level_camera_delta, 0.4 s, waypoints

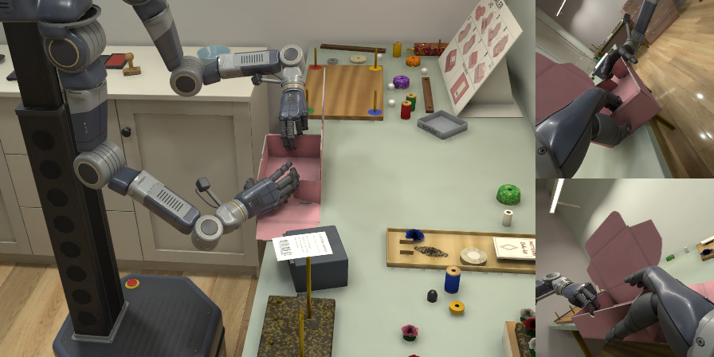R -35 916 1453, 24 13 96, 89 -43 -17, 96, tips 15 -9 124, 21 101 126, 4 103 126, -13 107 121, -28 103 103. L 22 939 1640, 9 96 -25, 14 24 96, 6, tips 15 -43 122, 23 -64 125, 6 -63 125, -10 -43 55, -22 -41 51. Base. Camera 978, -2 54 84, 100 4 0

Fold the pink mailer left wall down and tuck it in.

R500500501500500500500t500500500i500502500m500500500r500496501l500499500 L499488503514502504507t500505500i500496499m500496499r500500500l501501501 B500500500
